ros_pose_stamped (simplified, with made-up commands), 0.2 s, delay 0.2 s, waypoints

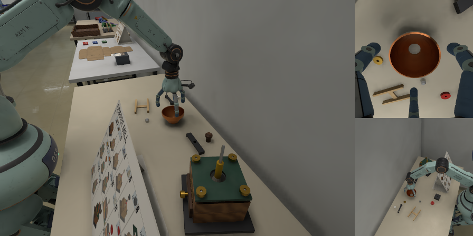R 569 96 850, 0 0 -100, -91 -41 0, 128, tips 0 -72 147, 62 36 147, -62 36 146. Base. Camera 314 -606 1303, 30 76 -57, 93 -37 -1
pose: {position: {x: 0.5686, y: 0.0957, z: 0.8503}, orientation: {x: 0.839, y: -0.544, z: 0.001, w: 0.001}}
gripper: {position: 0.1283}
thumb: {thumb_x: 0.0000, thumb_y: -0.0723, thumb_z: 0.1466}
index: {index_x: 0.0623, index_y: 0.0363, index_z: 0.1471}
middle: {middle_x: -0.0625, middle_y: 0.0360, middle_z: 0.1464}
base: {forward: 0.0000, left: 0.0000, turn_left: 0.000}

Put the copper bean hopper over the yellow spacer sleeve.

pose: {position: {x: 0.5682, y: 0.0933, z: 0.8324}, orientation: {x: 0.835, y: -0.550, z: 0.001, w: 0.001}}
gripper: {position: 0.1286}
index: {index_x: 0.0626, index_y: 0.0365, index_z: 0.1470}
middle: {middle_x: -0.0628, middle_y: 0.0357, middle_z: 0.1471}
base: {forward: 0.0000, left: 0.0006, turn_left: 0.000}
